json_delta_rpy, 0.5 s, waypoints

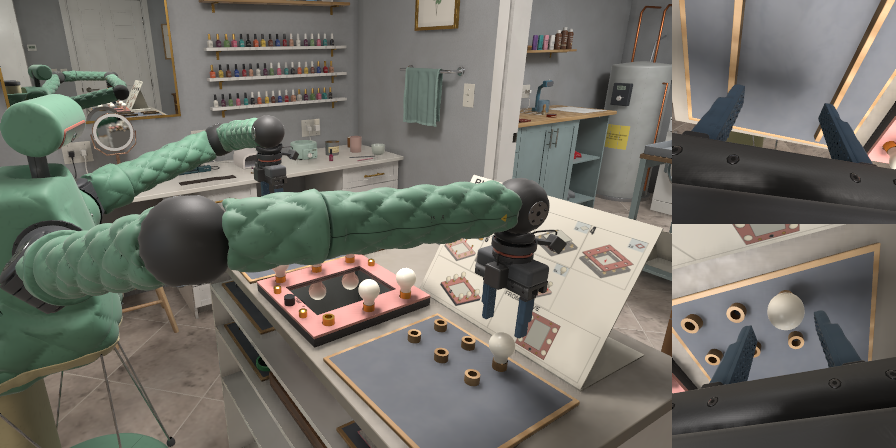R 835 -705 104, 0 0 -100, 16 -99 0, 60. L 610 7 132, 0 0 -100, 18 -98 0, 78. Base. Camera 308 -1269 552, 34 87 -35, 93 -37 -2

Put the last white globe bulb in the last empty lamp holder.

{"right": {"position": {"x": 0.0, "y": -3.0, "z": -48.8}, "rotation": {"roll": -0.1, "pitch": -0.1, "yaw": 0.8}}, "left": {"position": {"x": -0.3, "y": 0.0, "z": 0.2}}, "base": {"forward": 0.0, "left": 0.1, "turn_left": 0.0}}
